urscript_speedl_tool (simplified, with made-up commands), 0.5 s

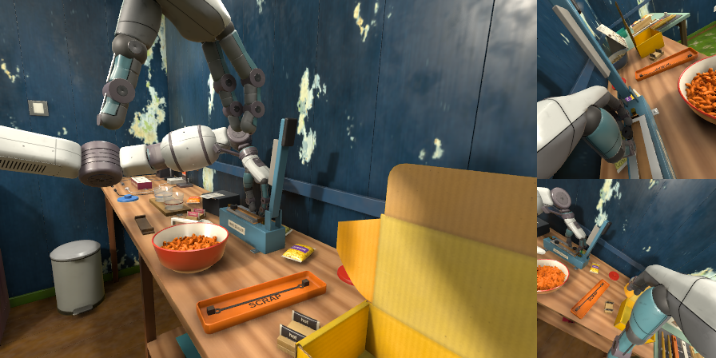R -92 -14 305, 0 100 0, 81 0 59, 119, tips 21 -14 152, 30 130 154, 6 130 155. L -27 245 823, -1 100 0, -74 -1 67, 30, tips 21 -32 153, 34 -83 154, 9 -83 155. Base. Camera 345, 0 18 98, 100 -2 0

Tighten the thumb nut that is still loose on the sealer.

right: speedl(in_tool([0.000, 0.000, 0.000, 0.00, 0.00, 0.00]), a=5)
right: rq_move(0)
right: set_thumb([0.000, 0.000, 0.000])
right: set_index([0.000, 0.000, 0.000])
right: set_middle([0.000, 0.000, 0.000])
left: speedl(in_tool([0.001, -0.001, -0.002, 0.01, 0.00, -1.32]), a=5)
left: rq_move(190)
left: set_thumb([0.000, 0.000, 0.000])
left: set_index([0.000, 0.000, 0.000])
left: set_middle([0.000, 0.000, 0.000])
set_base([0.000, 0.000, 0.000])
